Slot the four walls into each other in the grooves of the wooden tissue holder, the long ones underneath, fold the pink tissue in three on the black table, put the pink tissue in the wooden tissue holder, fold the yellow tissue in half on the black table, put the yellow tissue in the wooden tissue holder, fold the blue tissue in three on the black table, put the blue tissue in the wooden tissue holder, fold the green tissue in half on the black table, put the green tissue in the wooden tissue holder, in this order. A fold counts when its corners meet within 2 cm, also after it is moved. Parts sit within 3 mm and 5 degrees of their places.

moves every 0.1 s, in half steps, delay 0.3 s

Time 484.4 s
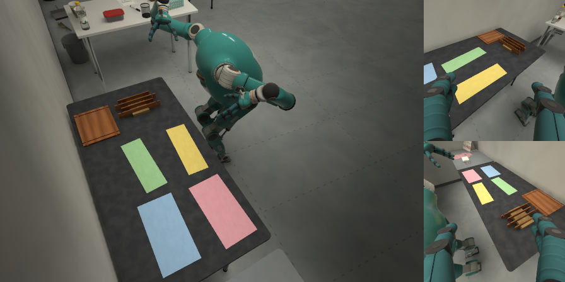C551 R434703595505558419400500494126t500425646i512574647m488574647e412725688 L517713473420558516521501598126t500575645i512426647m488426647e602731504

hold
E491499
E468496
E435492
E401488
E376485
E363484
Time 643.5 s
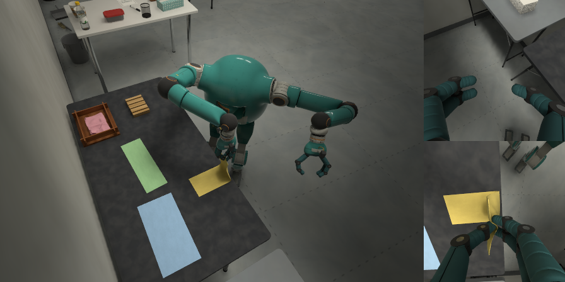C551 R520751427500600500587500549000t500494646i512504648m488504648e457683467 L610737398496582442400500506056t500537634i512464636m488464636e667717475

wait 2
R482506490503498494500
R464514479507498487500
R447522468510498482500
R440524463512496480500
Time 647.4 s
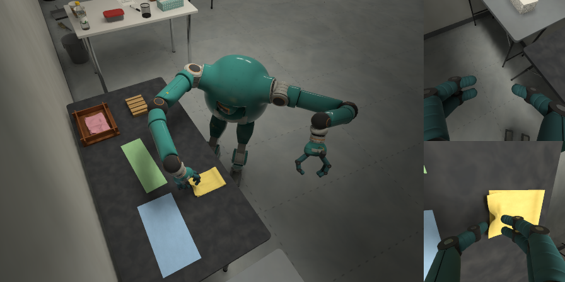C551 R481772403525595516581470550024t500479645i512520646m488520646e442709465 L610738398496582442400500506056t500537634i512464636m488464636e667717475

R581484550487502524500i500504500m500504500
R572498544490500518500
R550506532494500511500
R526506516
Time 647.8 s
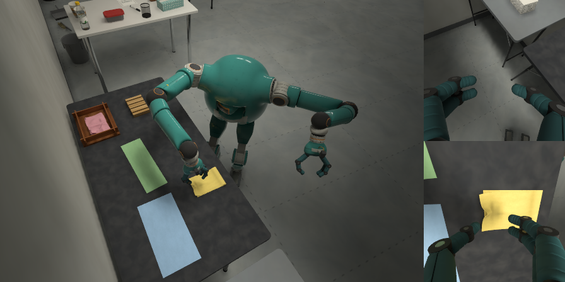C551 R492766410506600504585493552049t500466645i512533646m488532646e443696467 L611737398496582442400500506056t500537634i512464636m488464636e667717475

hold
R500500500500500500500
hold
hold
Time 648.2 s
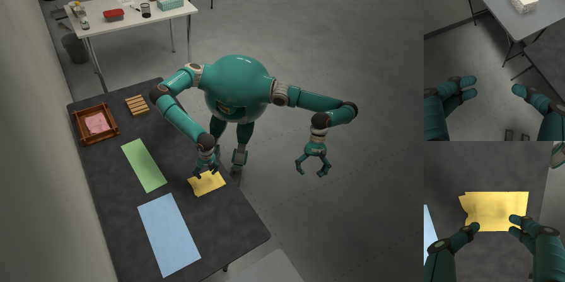C551 R499767414501600501585499552050t500466645i512533646m488533646e446694466 L610738398496582442400500506056t500537634i512464636m488464636e667717475

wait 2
R497502497500492500500t500492500i500508500m500508500
R493504496500480500500
R489504494500464500500
R485506493499452501500
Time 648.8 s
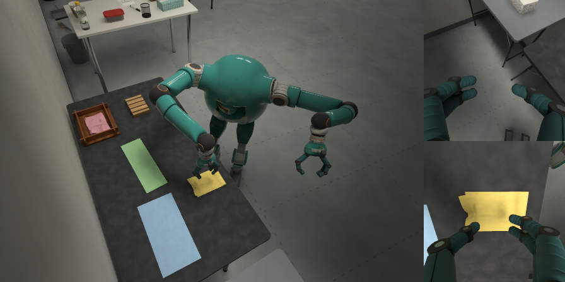C551 R498767414501600501584499554052t500465645i512534646m488534646e446694466 L611738398496582442400500506056t500537634i512464636m488464636e667717475

R480508488499438501500
R476510487499426501500
R473512487499420501500
R473512487499420501500
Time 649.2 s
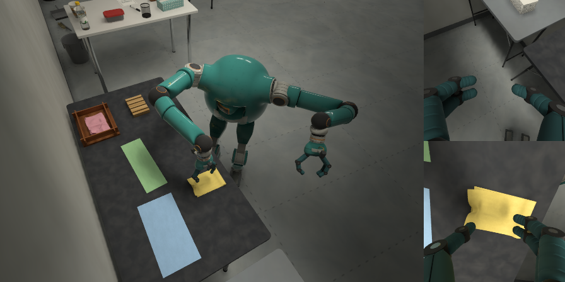C551 R495768412501600501561499579065t500458645i512540646m488540646e444697466 L611737398496582442400500506056t500537634i512464636m488464636e667717475

R472510485499418501500
R472510485499420501500
R476510487499426501500e494506503
R480508488499436501500e496506501
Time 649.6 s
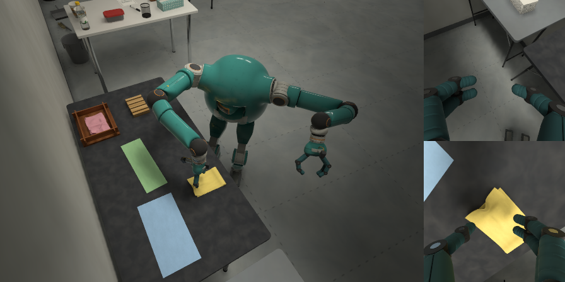C551 R489770409500600501506499600065t500458645i512541646m488540646e442701466 L611738398496582442400500506056t500537634i512464636m488464636e667717475

R485508493499450501500e496510498
R489512494499464501500e500506497
R494524497500480500500e499512499
R499536499
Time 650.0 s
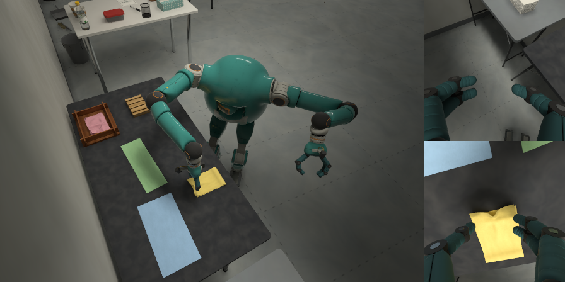C551 R485772407500600501460499592065t500458645i512541646m488540646e441703466 L611737398496582442400500506056t500537634i512464636m488464636e667717475

R499538499
R499534499
R500522500
R501506501
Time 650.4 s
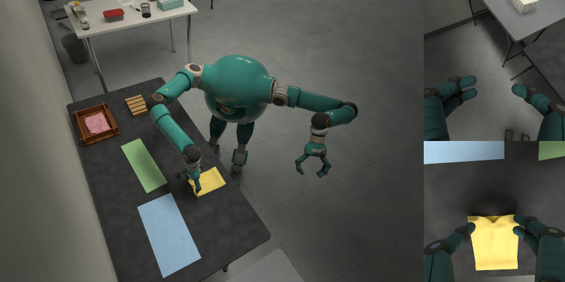C551 R484779406500600501452499588065t500458645i512541646m488540646e441707466 L611737398496582442400500506056t500537634i512464636m488464636e667718475

R501478501
R501458501500502500500t500504500i500496500m500496500
R503458503500516500500t500505500i500495500m500495500
R507468504500534500500t500505500i500495500m500495500
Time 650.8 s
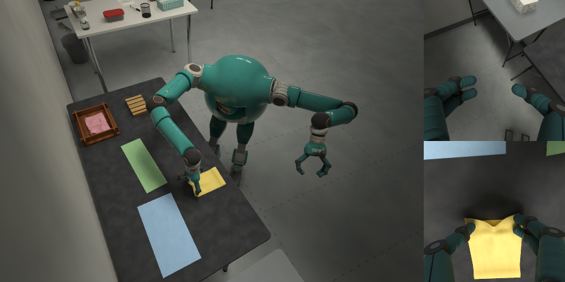C551 R484780406500600501452499588065t500458645i512541646m488540646e441707466 L610738398496582442400500506056t500537634i512464636m488464636e667718475

R511480506500552500500t500505500i500495500m500495500
R515488507501566499500t500505500
R518490510501574499500t500502500
R518490510501578499500t500504500i500497500m500496500
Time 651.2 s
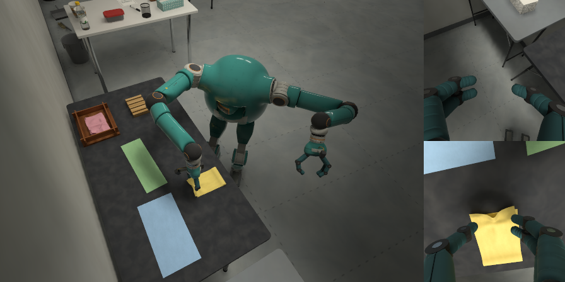C551 R486773407500600501473499596055t500463645i512536646m488535646e441703466 L610738398496582442400500506056t500537634i512464636m488464636e667718475

R517490509501580499500t500500501i500499500m500499500e508480500
R517490509501580499500t500499500
R520490509501580499500m500501500
R518492510501578499500t500499500
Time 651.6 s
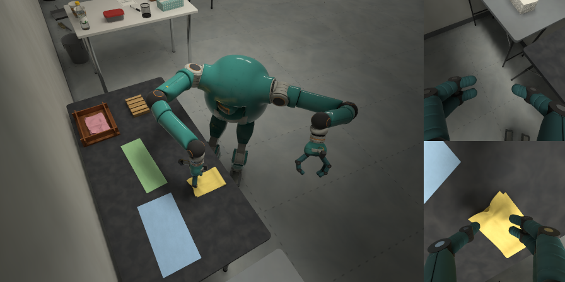C551 R489771409500600501529499596048t500467645i512533646m488532646e442700466 L611737398496582442400500506056t500537634i512464636m488464636e667717475

R515490507501568499500
R511494506501556499500
R508496506500540500500
R507496504500526500500
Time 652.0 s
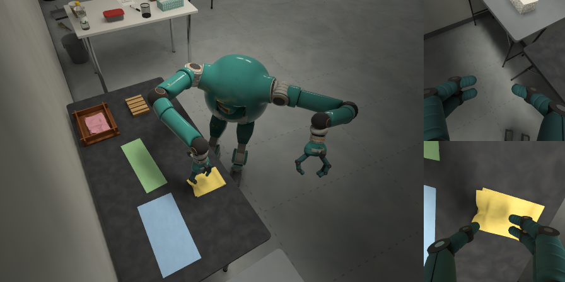C551 R493769411501600501575499566050t500465646i512533646m488533646e444697466 L611738398496582442400500506056t500537634i512464636m488464636e667717475

hold
R500500500500504500500
hold
hold
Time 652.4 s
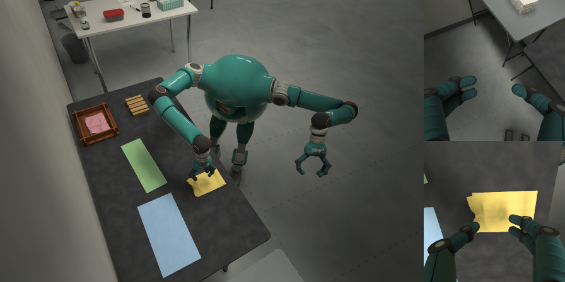C551 R494768412500600501587499549050t500465646i512533646m488533646e444696467 L611738398496582442400500506056t500537634i512464636m488464636e667717475

hold
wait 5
R494514497
R487528493500500497500
R483536491
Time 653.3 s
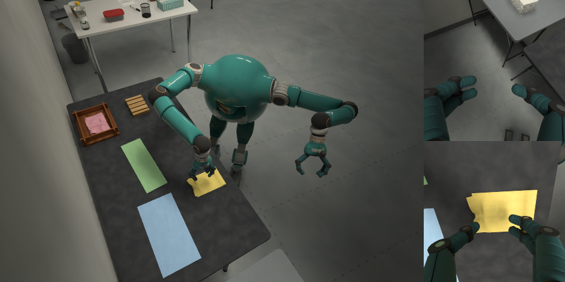C551 R494768412500600500588499548050t500465646i512533646m488533646e444696467 L611738398496582442400500506056t500537634i512464636m488464636e667717475

R485536493
R493534496
R499532499
R500530500
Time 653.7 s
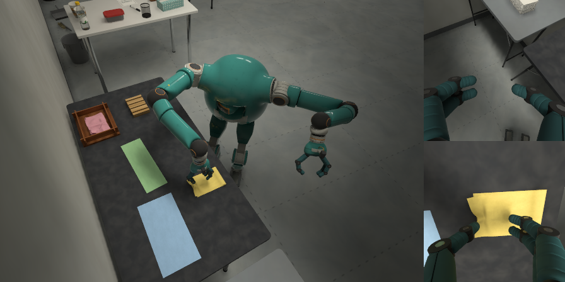C551 R491775410502600501588498548050t500465646i512533646m488533646e443700466 L610738398496582442400500506056t500537634i512464636m488464636e667717475

R501526501
R508516506
R520506512
R535500519e517486495
